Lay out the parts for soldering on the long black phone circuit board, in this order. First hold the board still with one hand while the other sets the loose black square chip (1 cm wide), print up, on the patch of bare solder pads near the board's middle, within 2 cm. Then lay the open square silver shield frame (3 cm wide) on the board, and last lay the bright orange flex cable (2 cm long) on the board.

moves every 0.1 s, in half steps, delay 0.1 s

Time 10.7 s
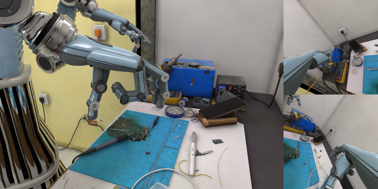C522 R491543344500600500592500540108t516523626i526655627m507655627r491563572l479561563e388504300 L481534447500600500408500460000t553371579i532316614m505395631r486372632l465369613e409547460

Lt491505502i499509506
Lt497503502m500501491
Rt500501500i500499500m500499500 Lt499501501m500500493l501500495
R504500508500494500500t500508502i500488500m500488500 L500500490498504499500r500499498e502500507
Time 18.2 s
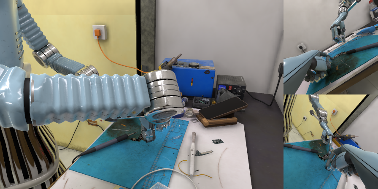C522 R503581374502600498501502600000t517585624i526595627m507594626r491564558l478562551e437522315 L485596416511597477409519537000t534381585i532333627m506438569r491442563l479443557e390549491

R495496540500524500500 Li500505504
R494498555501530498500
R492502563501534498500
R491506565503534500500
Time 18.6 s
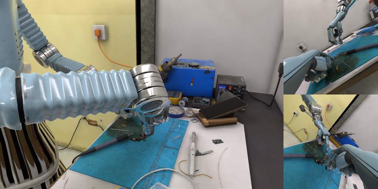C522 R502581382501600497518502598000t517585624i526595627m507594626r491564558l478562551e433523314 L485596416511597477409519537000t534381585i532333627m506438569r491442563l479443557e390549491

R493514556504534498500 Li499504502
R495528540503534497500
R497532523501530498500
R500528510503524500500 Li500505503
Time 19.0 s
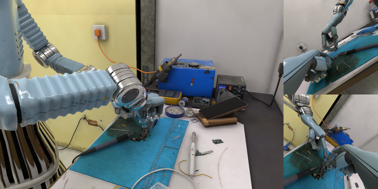C522 R500584394502600498543501590000t517585624i526595627m507594626r491564558l478562551e428528315 L485596416511597477409520537000t534381585i532333627m506438569r491442563l479443557e390549491

R499522502503514500500
R500516500501506498500 Li500506503
R500510500
R500506500
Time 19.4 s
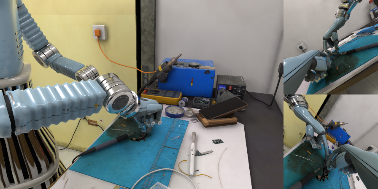C522 R500589395502600500554499584000t517585624i526595627m507594626r491564558l478562551e423532318 L485596416511597477409519537000t534381585i532333627m506438569r491442563l479443557e390549491

hold
hold
R500502500
Rt500502499i499498499m500500499r499500501l501500500 Li499505503
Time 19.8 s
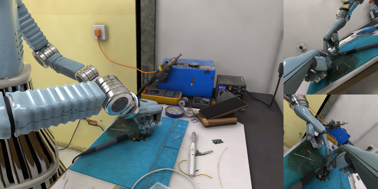C522 R500590395502600500554499584000t517585624i526595627m507594626r491564558l478562551e423532318 L485596416511597477409519537000t534381585i532333627m506438569r491442563l479443557e390549491

Rt500496501i500504500m500506500r500498504l501500503
Rt500489503i501511501m500512501r500499507l501499506
Rt500486503i501513501m500513501r500499511l502498509
Ri501513501m500510501r500500509l501499507
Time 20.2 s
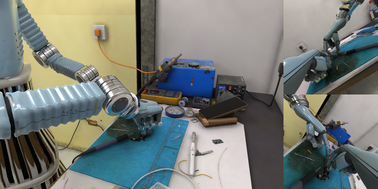C522 R500590395502600500554499584002t517581625i525598627m507600626r491563562l479562554e423532318 L485596416511597477409519537000t534381585i531333627m506438569r491442563l479443557e390549491

Ri500510500m500504500l501500505
Rt500496500i500507500
Rt500500499i500506500r500500501 Li500505503
Rt501503498
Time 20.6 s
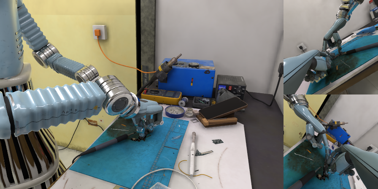C522 R501590395502600500554499584022t516570627i525609627m507609627r491563571l479561562e423532318 L485596416511597477409519537000t534381585i531333627m506438569r491442563l479443557e390549491

Rt500500501 Li501505503
R499500502t500502499i501503501
R499498502t500499500
R499490504499506502500i501502501
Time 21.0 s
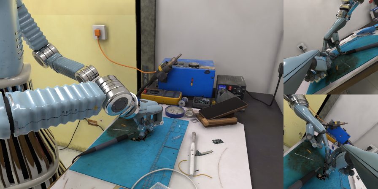C522 R501590395502600500554499584022t517571628i525611627m507609627r491563571l479561563e423532318 L485596416511597477409519537000t534381585i532333627m506438569r491442563l479443557e390549491

R499474504499516502500
R509460508500524500500i501500500 L498504499
R528452513500530500500i500498500 L497500500
R546456520500534500500i499497499 L499488502
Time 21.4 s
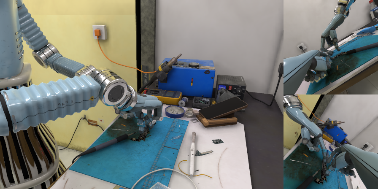C522 R501585396501600499562500578024t516570628i526612628m507609627r491563571l479561563e421534319 L485596416511597477409519537000t534381585i532333627m506438569r491442563l479443557e390549491

R560472528500536500500i499497500 L500468500
R566486533500536500500 L499440502i499502501
R567496535500536500500 L497412503i500497498
R564500535501534498500 L487402515i500496497e517474542
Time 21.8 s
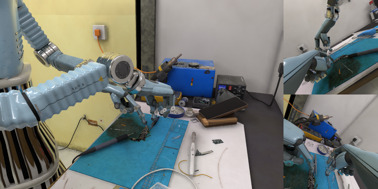C522 R513578401500600500581500559023t516570628i525609628m507609627r491563571l479561563e425544332 L485588417510597477409518537000t534381585i532338630m506438569r491442563l479443557e391548493

R558502530501534498500 L473408532i500496498
R547506525500532500500 L458430551
R532508518498526499500 L443456569
R520508511498518499500 L434478580
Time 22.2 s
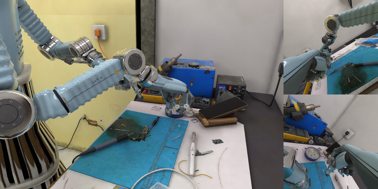C522 R526579408500600501593500536023t516570628i525609628m507609627r491563571l479561563e432550350 L480570423510597478409518537000t534381585i532333627m506438569r491442563l479443557e390542504

L431490583
L435498579
L441500568
L453502557
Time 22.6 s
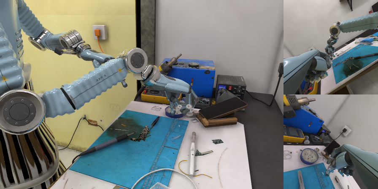C522 R528580409500600500596500528023t516570628i525609628m507609627r491563571l479561563e432551355 L465566441510597478409518537000t534381585i532333627m506438569r491442563l479443557e373533519

L464502543
L477500528
R500500500 L490500512
hold
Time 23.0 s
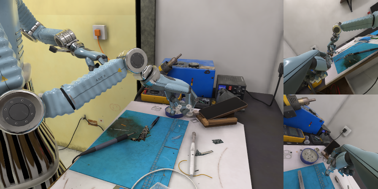C522 R528580409500600500596500529023t516570628i525609628m507609627r491563571l479561563e432551355 L457566450510597477409518538000t534381585i532333627m506438569r491442563l479443557e362524526

hold
hold
Rt504502500i501505501m500501501
Rt530514494i502527503m500514505r500500507l501500502
Rt549533477i503559494m500552506r498520543l500504521
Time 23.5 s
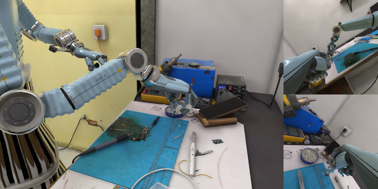C522 R528580409500600500596500529023t517570628i526610628m507609627r491563571l479561563e432551355 L457566451510597477409518538000t534381585i532333627m506438569r491442563l479443557e362524526

Rt545547457i502574473m499585486r491580558l491538548
Rt516551445i501562459m497582465r491630516l476592532
Rt495537457i500533468m497552460r492617469l473601494
Rt489519477i500513482m499517481r497562457l483570466
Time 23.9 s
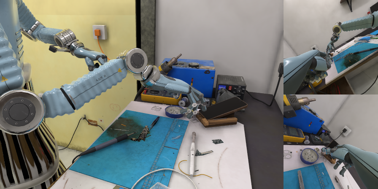C522 R528580409500600500596500529058t574619585i529691605m506696617r483644632l470603613e432551355 L457566451510597477409518538000t534381585i532333627m506438569r491442563l479443557e362524526

Rt493505495i501502496m500501498l496526475
Rt496498507i502493511m500475525r501493508l500506493
Rt492492516i503482524m500403538r504434543l504475523
Rt483487519i503475528m501361493r509373521l517417529
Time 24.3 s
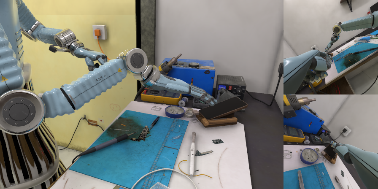C522 R528580409500600500596500529051t562636565i530701592m505706606r481703593l453672581e432551355 L457566451510597477409518538000t534381585i532333627m506438569r491442563l479443557e362524526

Rt477486514i501475524m501388441r509375462l524392486
Rt482490507i500483514m501452437r509428435l517421450
Rt490495502i499490507r502481457l509472451
Rt496497501i500495503m500499492r499498487l503497483
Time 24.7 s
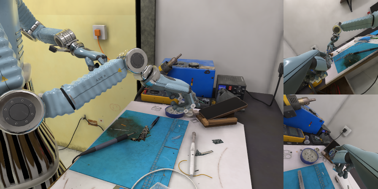C522 R528580409500600500596500529000t539622585i532671624m506563577r491560581l476560578e432551355 L457566451510597477409518538000t534381585i532333627m506438569r491442563l479443557e362524526

Rl501500494
R500504500r500500497
R498514499r500500497
R500526497r500500497
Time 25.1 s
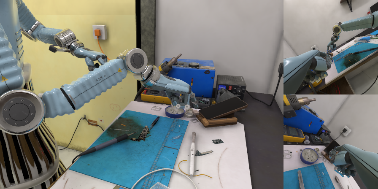C522 R528580409500600500596500529000t535619585i532667627m506562569r491558567l479558558e432551355 L457566451510597477409518538000t534381585i532333627m506438569r491442563l479443557e362524526

R499536494r500500497
R499538494
R500536497
R498528499
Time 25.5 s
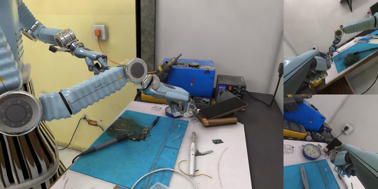C522 R528587408500600500596500529000t535619586i532667627m506562569r491558564l479558557e430552355 L457566451510597477409518538000t534381585i532333627m506438569r491442563l479443557e362524526

R498522499
R499514494500496500500
R500506487500486500500
R503504477499476502500
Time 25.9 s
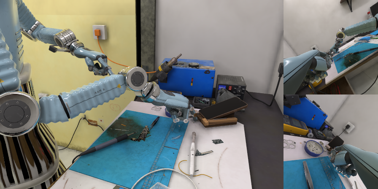C522 R529592408501600500595499530000t535619586i532667627m506562569r491558564l479558557e429552355 L457566451510597477409518538000t534381585i532333627m506438569r491442563l479443557e362524526

R507504469500470503500
R508504465500466503500
R511504465499464502500i499497502
R512504466499464502500
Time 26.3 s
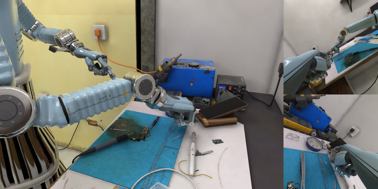C522 R530592402501600500587499550000t535619586i533669626m506562569r491558564l479558557e435545341 L457566451510597477409518538000t534381585i532333627m506438569r491442563l479443557e362524526

R512504466500464503500i499496503
R512502466499466504500
R515502466497466503500i499495503
R517504470499464502500i499495503
